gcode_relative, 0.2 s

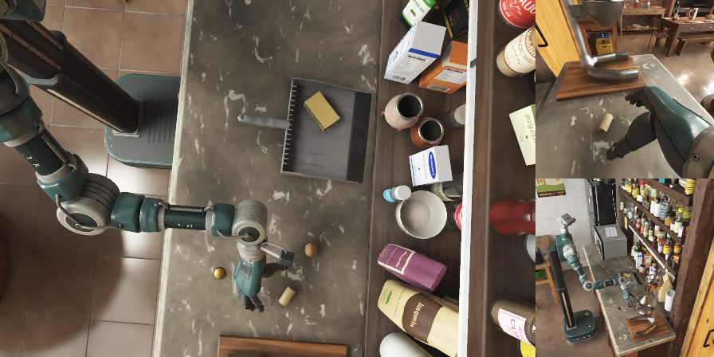R 546 -537 76, 50 -27 -82, -48 -88 0, 96, tips 15 -12 123, 21 105 124, 4 106 125, -13 107 121, -28 103 103. Camera 513 -368 1048, 0 9 -100, 100 8 1

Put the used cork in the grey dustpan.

G91 G1 X8.1 Y-9.5 Z-17.3 A-0.1 B-0.2 C-0.2 S96.0
